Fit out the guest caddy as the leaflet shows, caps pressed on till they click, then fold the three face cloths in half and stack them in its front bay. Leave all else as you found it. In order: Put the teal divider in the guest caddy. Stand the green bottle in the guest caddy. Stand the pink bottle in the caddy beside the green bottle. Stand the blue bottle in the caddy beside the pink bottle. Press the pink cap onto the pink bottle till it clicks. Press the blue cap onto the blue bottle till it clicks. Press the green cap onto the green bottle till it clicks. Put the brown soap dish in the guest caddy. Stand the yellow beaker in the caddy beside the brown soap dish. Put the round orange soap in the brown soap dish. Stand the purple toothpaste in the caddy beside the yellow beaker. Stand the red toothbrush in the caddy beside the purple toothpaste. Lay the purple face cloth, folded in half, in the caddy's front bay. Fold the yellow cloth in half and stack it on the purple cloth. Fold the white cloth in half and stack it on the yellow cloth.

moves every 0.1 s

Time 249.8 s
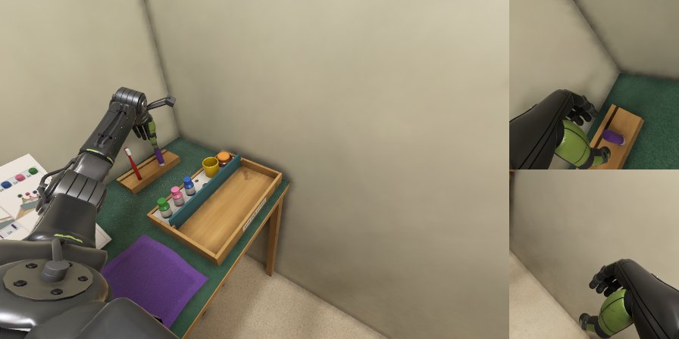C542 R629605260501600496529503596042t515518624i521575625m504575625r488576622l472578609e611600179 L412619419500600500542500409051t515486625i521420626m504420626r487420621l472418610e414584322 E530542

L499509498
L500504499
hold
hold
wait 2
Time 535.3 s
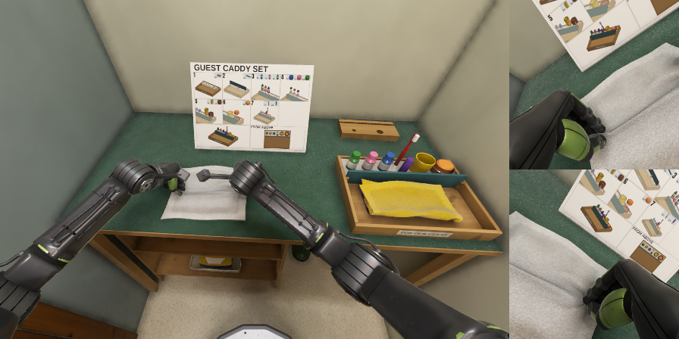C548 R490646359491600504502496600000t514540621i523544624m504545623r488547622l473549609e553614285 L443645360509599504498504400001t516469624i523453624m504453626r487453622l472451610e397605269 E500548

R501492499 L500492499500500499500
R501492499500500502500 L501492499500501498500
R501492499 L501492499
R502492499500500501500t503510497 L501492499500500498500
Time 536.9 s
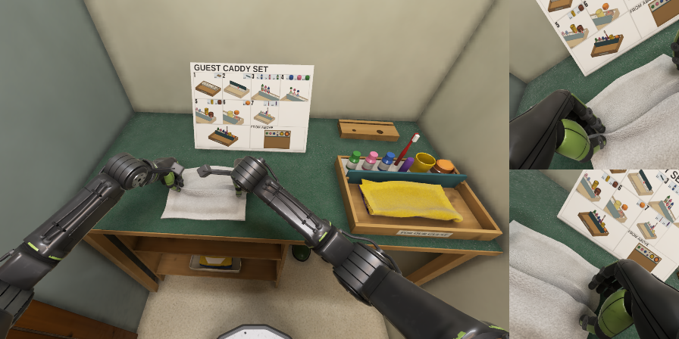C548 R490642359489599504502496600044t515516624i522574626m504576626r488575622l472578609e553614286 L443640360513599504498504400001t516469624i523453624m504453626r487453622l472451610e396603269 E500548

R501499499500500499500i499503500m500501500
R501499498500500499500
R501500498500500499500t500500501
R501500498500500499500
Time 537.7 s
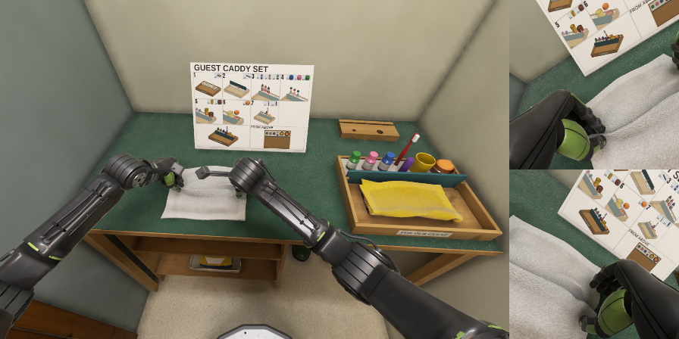C548 R490643358492600504502496600046t515516625i521577626m504577626r488578622l472580609e553613286 L443640360513599504498504400001t516469624i523453624m504453626r487453622l472451610e396603269 E500548

hold
hold
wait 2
R501500499
R501504499
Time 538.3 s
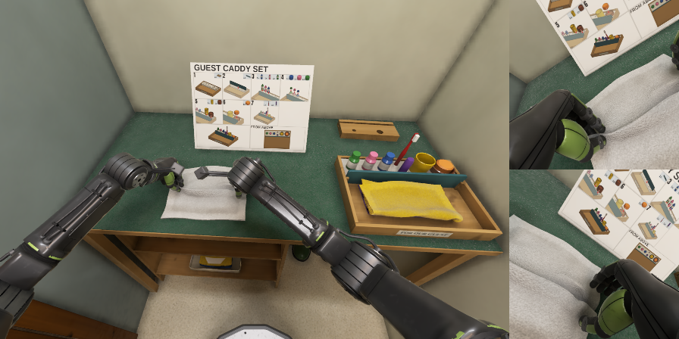C548 R490643358493600504502496600046t515516625i521577626m504577626r488578622l472580609e553613286 L443640360513599504498504400001t516469624i523453624m504453626r487453622l472451610e396603269 E500548

R500507499
R500509499499501500500
R499509499
R499509499
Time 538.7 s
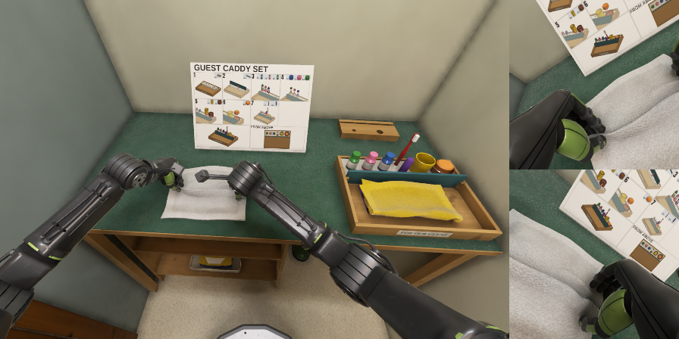C548 R490647358493600503503497600046t515516625i521577626m504577626r488578622l472580609e552614285 L443640360513599504498504400001t516469624i523453624m504453626r487453622l472451610e396603269 E500548

R500508499
R501507499
R501505499t502501500
R501504499500500500500m501501500
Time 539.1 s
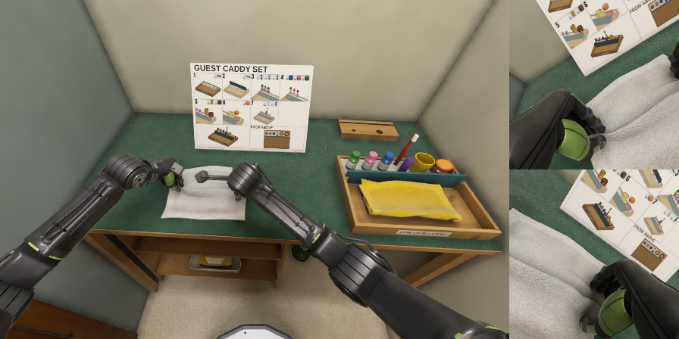C548 R489648359493600503503497600046t513516624i521577626m504577625r488578622l472580609e551614286 L443640360513599504498504400001t516469624i523453624m504453626r487453622l472451610e396603270 E500548

Rt503501500
R502503498t503502500
R502502498
Rt503502500
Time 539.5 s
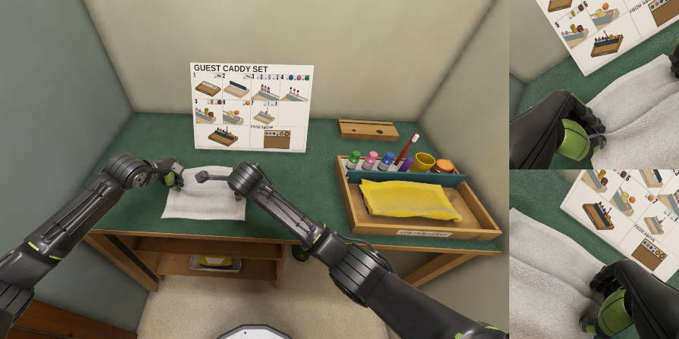C548 R489648358492600503502498600046t514516624i521577626m505578625r488578622l472580609e551614285 L443640360513599504498504400001t516469624i523453624m504453626r487453622l472451610e396603269 E500548

hold
Rt503502500
hold
Rm499500500
Rt504502500
Rt502506500i500494500m499495500r500495500l500496500
Rt501505500m500495500
Ri500494500m500495500r500495500l500496500
Rt501505500i500494500m500495500r500494500l500496500
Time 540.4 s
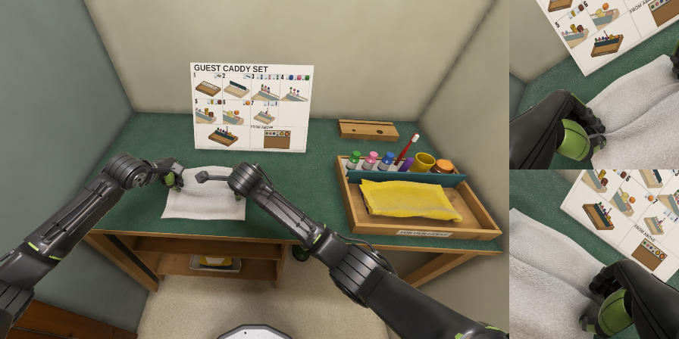C548 R489648358492600503502497600041t514517624i521572626m504574625r488573622l473576609e552614285 L443640360513599504498504400001t516469624i523453624m504453626r487453622l472451610e396603269 E500548

Ri500494500m500495500r500494500l500496500
R501503499i500493500m500495500r500494500l500496500
Rt501500500i500493500m500495500r500494500l500495500
Ri500493500m500495500r500494500l500495500
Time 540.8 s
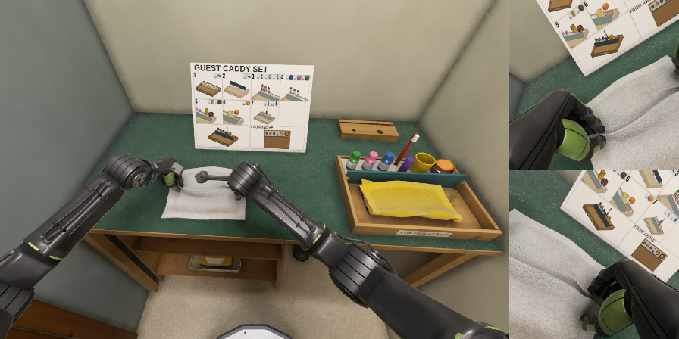C548 R489648358492600503502497600035t514517625i521566626m504569625r488567622l473572609e551614285 L443640360513599504498504400001t516469624i523453624m504453626r487453622l472451610e396603269 E500548

R502502499i500493500m500495500r500494500l500495500
Ri500493499m500495500r500494500l500495500
Ri500492499m500495500r500494500l500495500
R501503498i500493499m500495500r500494500l500494500
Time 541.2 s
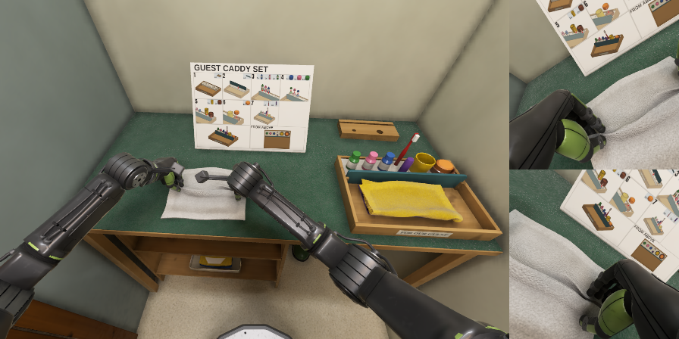C548 R489648358492600503502497600028t514516624i521558626m504562625r488559622l473565609e552614285 L443640360513599504498504400001t516469624i523453624m504453626r487453622l472451610e396603269 E500548

Ri500494500m500495500r500494499l500494500
Ri500494500m500495500r500494499l500494500
Ri500494499m500495500r500494500l500494500
Ri500493498m500495500r500495500l500494500
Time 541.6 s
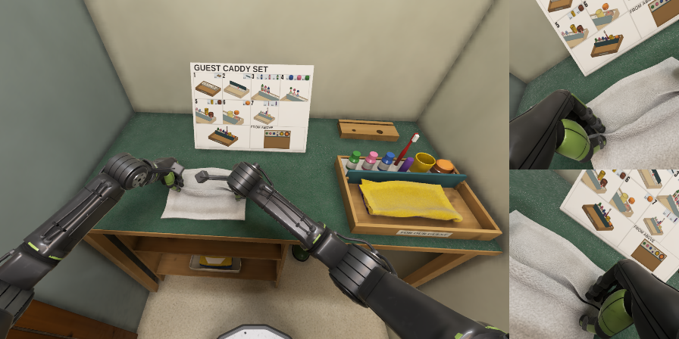C548 R489648359492600503503497600024t514516624i521552626m504557625r488552622l472558610e551614285 L443640360513599504498504400001t516469624i523453624m504453626r487453622l472451610e396603269 E500548

Rm500494500r500495500l500494500
Rm500494500l500494500
Rm500494500l500495500
Rm500494500
